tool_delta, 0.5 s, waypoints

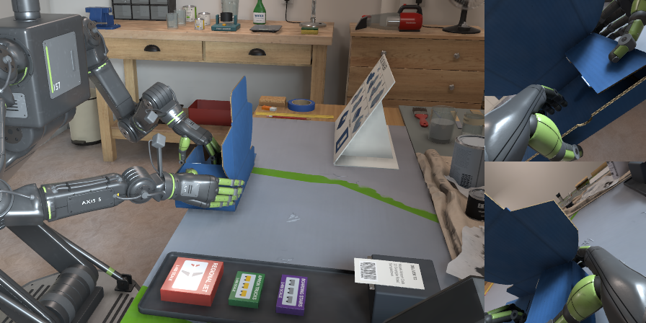R -64 523 1151, 31 29 91, 93 9 -35, 96, tips 20 -19 119, 21 114 119, 4 112 122, -12 110 120, -28 106 101. L -117 557 1303, 7 100 -2, -97 7 23, 71, tips 15 -4 125, 21 -90 126, 4 -89 125, -12 -90 121, -28 -90 109. Base. Camera 1324, 0 38 92, 100 0 0

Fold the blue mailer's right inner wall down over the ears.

R497500500501499499500t496500500i500499501m500500500r500499500l500501500 L512490429507503542495t500497500i500502500m500502500r500501500l500500500 B500500500
